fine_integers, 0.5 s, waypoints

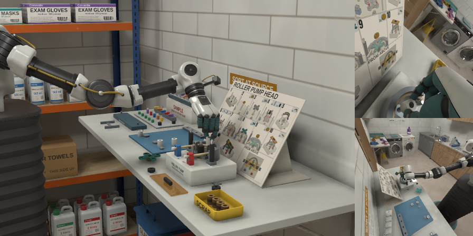R 528 -602 124, 0 0 -100, -11 -99 0, 6, tips 15 32 124, 16 63 125, 7 45 63, -11 42 56, -22 42 51. Base. Camera -451 -1739 554, 58 78 -24, 80 -60 0
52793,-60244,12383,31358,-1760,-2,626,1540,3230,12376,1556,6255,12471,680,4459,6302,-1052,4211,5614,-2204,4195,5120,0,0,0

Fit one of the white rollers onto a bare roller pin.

52750,-60262,9763,31363,-1757,6,0,1638,4445,12020,1731,5073,12113,679,4464,6297,-1072,4231,5581,-2132,4114,5098,9,87,9
